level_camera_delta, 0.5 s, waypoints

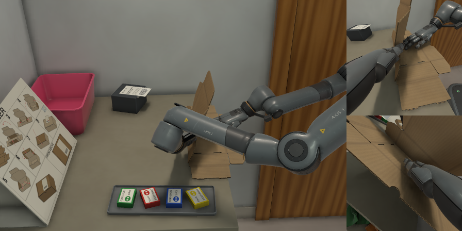R 172 833 1252, -26 97 -4, -95 -26 -20, 28, tips 58 103 74, 33 142 97, 6 153 101, -22 143 98. L 59 749 1032, 49 87 9, 15 2 -99, 18, tips 58 -103 74, 32 -136 104, 6 -139 114, -22 -143 99. Base. Camera 1577, -1 50 87, 100 3 0

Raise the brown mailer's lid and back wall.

R511525500502499487485t500500500i499491510m500476520r501495505 L491508406487503531503t498499500i499505504m500487488r500499498 B500500501
